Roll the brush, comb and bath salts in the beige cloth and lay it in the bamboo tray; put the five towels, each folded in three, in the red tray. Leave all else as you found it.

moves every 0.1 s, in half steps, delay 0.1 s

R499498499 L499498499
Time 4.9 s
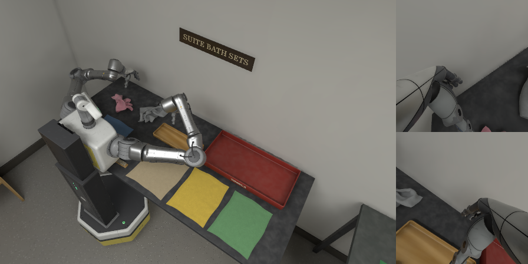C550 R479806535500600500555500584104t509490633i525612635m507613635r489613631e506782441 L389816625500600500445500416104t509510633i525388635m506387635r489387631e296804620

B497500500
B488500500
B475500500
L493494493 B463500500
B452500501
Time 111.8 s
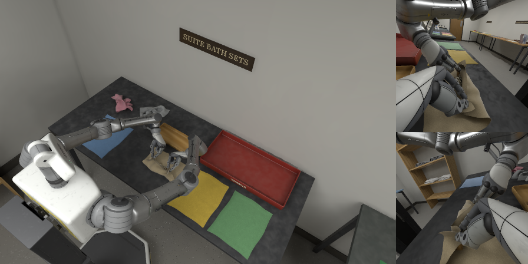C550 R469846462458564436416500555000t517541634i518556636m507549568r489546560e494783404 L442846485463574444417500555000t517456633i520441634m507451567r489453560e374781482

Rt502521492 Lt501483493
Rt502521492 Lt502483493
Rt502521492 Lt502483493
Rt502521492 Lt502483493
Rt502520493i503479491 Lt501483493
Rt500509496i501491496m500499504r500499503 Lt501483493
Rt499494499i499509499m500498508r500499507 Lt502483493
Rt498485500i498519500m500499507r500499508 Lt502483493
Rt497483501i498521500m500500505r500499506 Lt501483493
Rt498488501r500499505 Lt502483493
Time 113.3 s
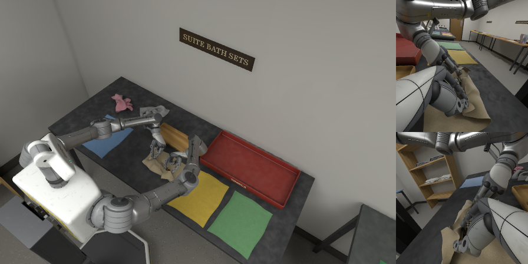C550 R469846462458564436416500555021t514525634i516577635m507547578r489544571e494783404 L442846485463574444417500555000t518456633i520441634m507451567r489453560e374781482

Rm500500502 Lt502483493
Lt502483493
Lt502483493
Lt502483493
Lt502483493
Lt502483493
Lt502483493
Lt502483493
R500496500503502500500 Lt502483493
R504494504504502498500 Lt502483493
R510490510508500494500 Lt502483493
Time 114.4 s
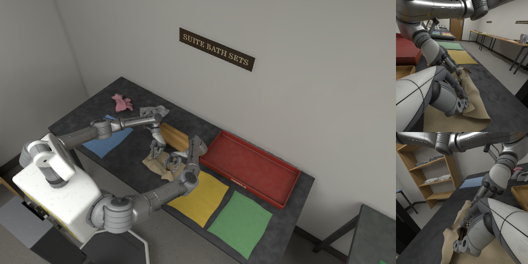C550 R470846462458565437417500555021t514525634i516577635m507547580r489544571e494783404 L442846485463574444417500555000t518456633i520441634m507451567r489453560e374781482

R513486515512500490500 Lt502483493
R515482517517500488500 Lt502483493
R516480515520500488500 Lt502483493
R517476511524500484500e532480478 Lt502483493
R514474505528500482500e542480462 Lt502483493
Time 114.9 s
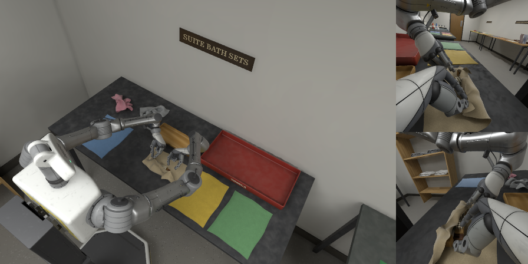C550 R474843467465576446416500555021t514525634i516577635m507547580r489544571e498780402 L442846485463574444417500555000t518456633i520441634m507451567r489453560e374781482

R511474503531500479500 Lt502483493
R511474500532500481500 Lt502483493
R511472500533500479500 Lt502483493
R511470497531502479500 Lt502483493
R507474493528500482500 Lt502483493
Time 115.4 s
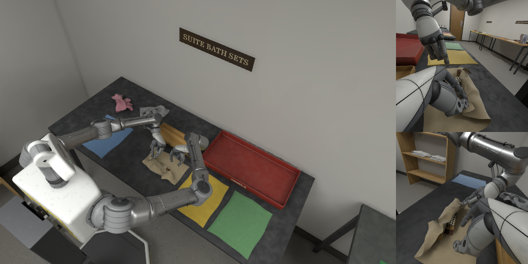C550 R478837469481594470416500555021t514525634i516577635m507547580r489544571e510776388 L442846485463574444417500555000t518456633i520441634m507451567r489453560e375781482

R504478493522500485500 Lt502483493
R503484494515500490500 Lt502483493
R500490497510500496500 Lt502483493
R500494497504500498500 Lt502483493
Lt502483493
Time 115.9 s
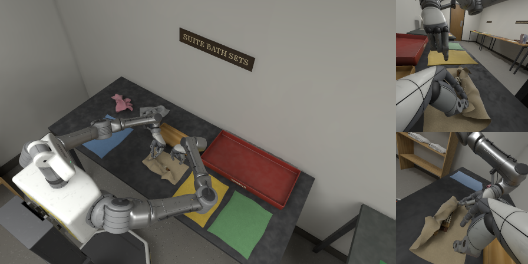C550 R480833469490598485416500555021t514525634i516577635m507547580r489544571e515774379 L442846485463574444417500555000t518456633i520441634m507451567r489453560e375781482

R496498499 Lt502483493
R496498499 Lt502483493
Lt502483493
Rt500501500i500499500 Lt502483493
R491498492501500499500t500503500i500497500 Lt502483493
R484498485503500497500t500501500i500499500 Lt502483493
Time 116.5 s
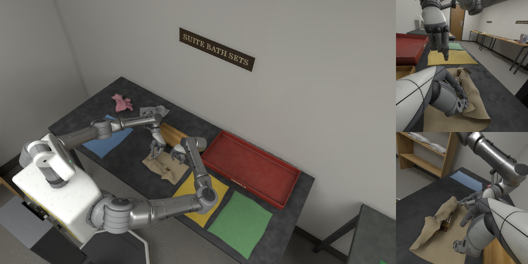C550 R480833468490598485416500555021t514525634i516577635m507547580r489544571e516774378 L442846485463574444417500555000t518456633i520441634m507451567r489453560e375781482

R474498475506502497500t500503499i500497499e509500479 Lt502483493
R465500467507502496500t500499500i499500500 Lt502483493
R454500456510502493500 Lt502483493
R448500450511502491500i500501501 Lt502483493
R449504452513502493500 Lt502483493
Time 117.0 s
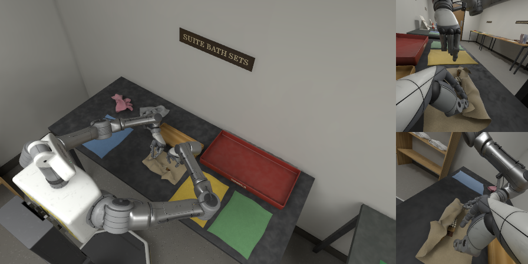C550 R474833462494599491417500556019t515526634i516575635m507547580r489544571e518774370 L442846485463574444417500555000t518456633i520441634m507451567r489453560e374781482

R455506457513502493500 Lt502483493
R462514464508502494500 Lt502483493
R465524470506502497500 Lt502483493
R474536478 Lt502483493
R481542485 Lt502483493
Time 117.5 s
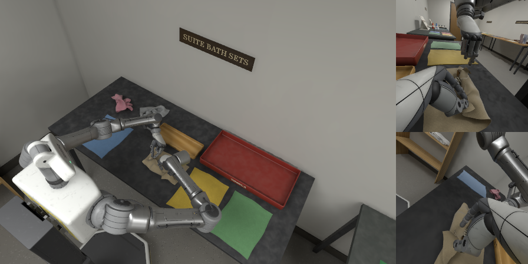C550 R463837452500600500418500558019t515526634i516576636m507547580r489544571e519779359 L442846485463574444417500555000t518456633i520441634m507451567r489453560e375781482

R488540492 Lt502483493
R494534497 Lt502483493
R497528500 Lt502483493
R499522499 Lt502483493
R499516499 Lt502483493
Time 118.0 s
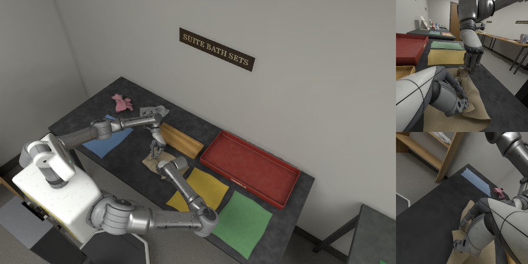C550 R461847450500600500418500558019t515526634i516576636m507547580r489544571e517785358 L442846485463574444417500555000t518456633i520441634m507451567r489453560e375781482

R499512501 Lt502483493
R499506501 Lt502483493
R497502500 Lt502483493
Lt502483493
R499500499 Lt502483493
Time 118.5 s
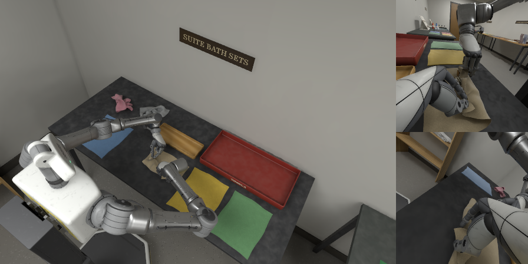C550 R461850450500600500418500558019t515526634i516576636m507547580r489544571e516786358 L442846485463574444417500555000t518456633i520441634m507451567r489453560e375781482

Lt502483493
Lt502483493
R497498500t500501500i500497499 Lt502483493
R497500500t501504500i500493499 Lt502483493
R497502500i500494500 Lt502483493
Rt501504500 Lt502483493
R499502499t501503500i500496500 Lt502483493
Rt500503500i500494500 Lt502483493
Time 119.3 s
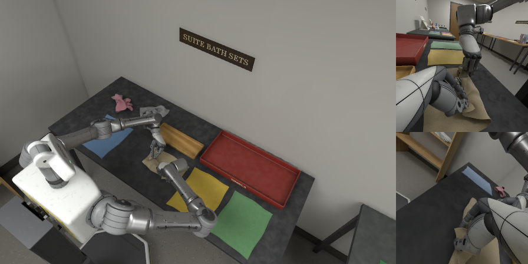C550 R461850450500600500418500558013t515530634i517570636m507547580r489544571e515787358 L442846485463574444417500555000t518456633i520441634m507451567r489453560e375781482

Rt500503500i500494500 Lt502483493
R496498499t501503500i501495500 Lt502483493
Rt501504500i501494500 Lt502483493
Ri501494500 Lt502483493
Rt500504500i500494500 Lt502483493
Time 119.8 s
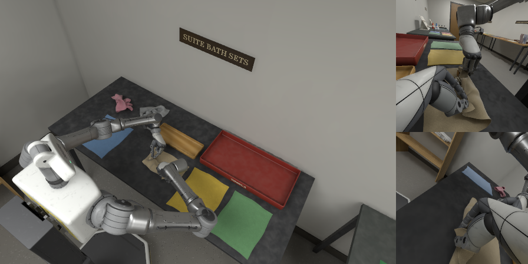C550 R461851450500600500418500558004t516534634i517562636m507547580r489544571e515787358 L442846485463574444417500555000t518456633i520441634m507451567r489453560e375781482

Rt501504500i501494499 Lt502483493
Ri501494498 Lt502483493
Rt501504500i501495498 Lt502483493
Ri500497499 Lt502483493
Rt501505500i500498500 Lt502483493
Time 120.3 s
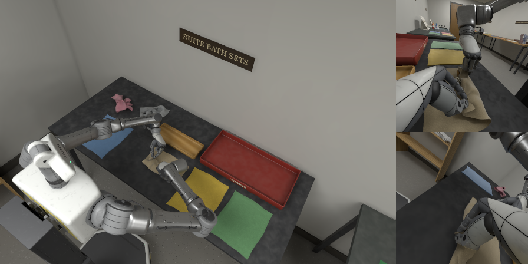C550 R461851450500600500418500558000t517539634i518554635m507547580r489544571e515787358 L442846485463574444417500555000t518456633i520441634m507451567r489453560e375781482

Rt501505500 Lt502483493
Rt501506500i501497499 Lt502483493
Rt501507500 Lt502483493
Rt501508499 Lt502483493
Rt501507498 Lt502483493
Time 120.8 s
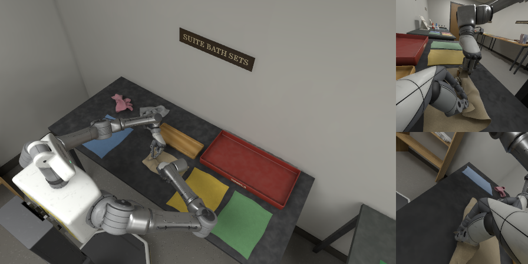C550 R461851450500600500418500558000t517542636i518557636m507547580r489544571e515787358 L442846485463574444417500555000t518456633i520441634m507451567r489453560e375781482

Rt502515494i502486495m500500498r500500498 Lt502483493
Rt502523491i503479491m500500496r500500497 Lt502483493
Rt503526490i504476490r500500497 Lt502483493
Rt503526490m500500497r500500497 Lt502483493
Rt503526490m500500497r500500497 Lt502483493
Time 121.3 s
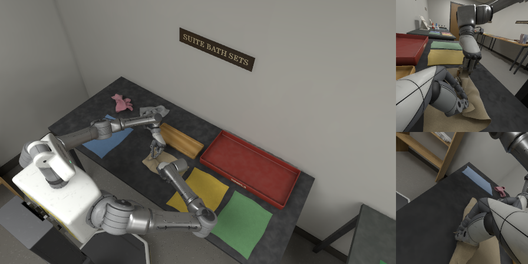C550 R461851450500600500418500558000t517541636i519555635m507547577r489544568e515787358 L442846485463574444417500555000t518456633i520441634m507451567r489453560e375781482

R499498499t503529489i504477489m500500497r500500497 Lt502483493
R501494499t503529489m500500497r500500497 Lt502483493
R506488497t504529489m500500497r500501497 Lt502483493
R511482497t503528489m500500497r500501497 Lt502483493
R513480495t503528489m500500497 Lt502483493
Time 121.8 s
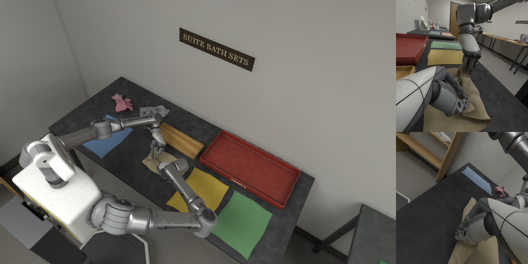C550 R462849450500600500418500558000t517542636i518556636m507547572r489544563e516786357 L442846485463574444417500555000t518456633i520441634m507451567r489453560e375781482

R513478495t503528489m500500497r500501498 Lt502483493
R513478495t503528489m500501498 Lt502483493
R513478495t503528489m500501498r500501499 Lt502483493
R511482497t503528489m500501499 Lt502483493
R508486497t503528489 Lt502483493
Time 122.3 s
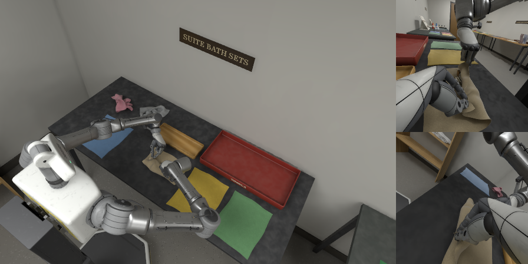C550 R467844449500600500419500558000t517542636i518556636m507548568r489546561e519781355 L442846485463574444417500555000t518456633i520441634m507451567r489453560e375781482

R503492497t503528489 Lt502483493
Rt503528489 Lt502483493
Rt503528489 Lt502483493
Rt503528489 Lt502483493
Rt503528489 Lt502483493
R500496500500498500500t503528489 Lt502483493
R503494500500494500500t503528489 L494496497t502483493
R507492501500490500500t503528489 L494494497t502483493
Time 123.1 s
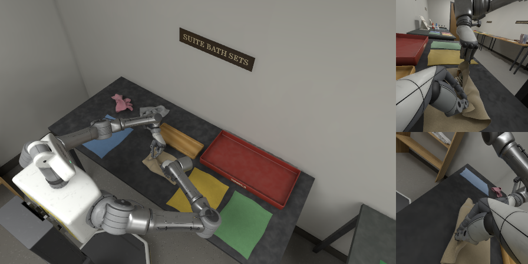C550 R468843449500600500418500557000t517542636i518556636m507548568r489546561e519780355 L442846485463574444417500555000t518456633i520441634m507451567r489453560e374781482

R510490501500488500500t503528489 L493494499t502483493
R514488503499484499500t503528489 L494494500t502483493
R520488505499478499500t503528489 L492494500t502483493
R523488508500472500500t503528489 L492492500t502483493
R524488512500468500500t503528489 L490494502t502483493
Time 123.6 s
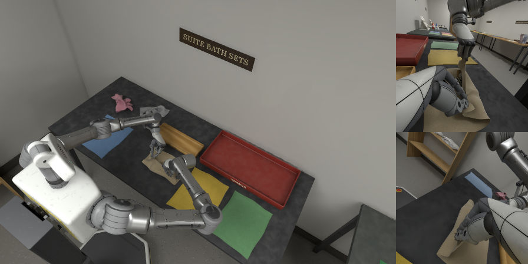C550 R471841450500600500411500546000t517542636i518556636m507548568r489546561e520777358 L441845485463574444417500555000t518456633i520441634m507451567r489453560e373781482

R523490514500468500500t503528489 L490496502t502483493
R520494517499468499500t503528489 L489496503t502483493
R520500519499470499500t503528489 L490498504t502483493
R520504525500470500500t504528489 L490500504t502483493
R522508526499470499500t504528489 L490502504t502483493
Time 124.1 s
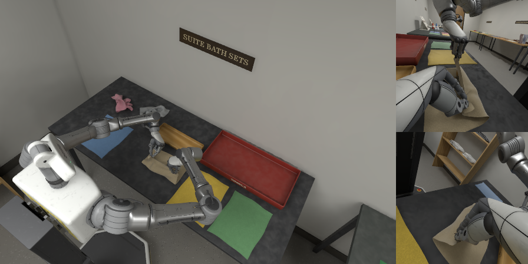C550 R478840454500600500402500519000t517542636i519555636m507549568r489546561e519774368 L440845487463574444417500555000t517456633i520441634m507451567r489453560e372781483

R520514525499470499500t504528489 L489502506t502483493
R516516524499472499500t504528489 L490504504t502483493
R515516519499472499500t504528489 L492504503t502483493
R512516517501478499500t504528489 L493506502t502482493
R507518513501484499500t504528489 L492508500t502483493
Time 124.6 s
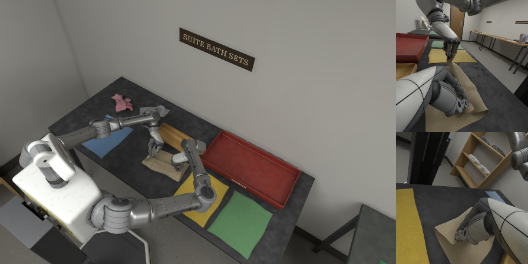C550 R484844461499600500401499490000t517542636i519555636m507549568r489546561e513775383 L438847489463574444416500555000t517456633i520441634m507451567r489453560e373781482

R506518508500490497500t503527489 L493508499t502483493
R502516507500492497500t503527489e484500529 L493508499t502482493
R502516504500494497500t503527489 L494506497t502482493
R501512501499494499500t503527489 L493506496t502482493
R500508500t503527489 L494504494t502482493
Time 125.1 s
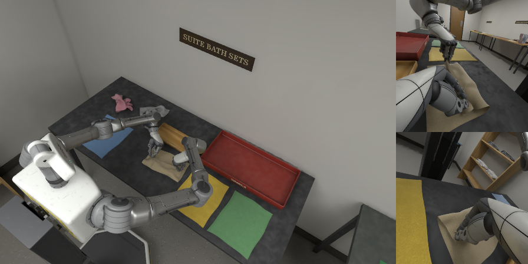C550 R485849463500600500402500481000t517543636i519556636m507549568r489546561e509776388 L438850490463574444416500555000t517456633i520441634m507451567r489453560e377781481

R499504499501498499500t503527489 L496502496t502482493
R499504499t503527489 Lt502482493
Rt503527489 Lt502482493
Rt503527489 Lt502482493
Rt503527489 Lt502482493i501517493
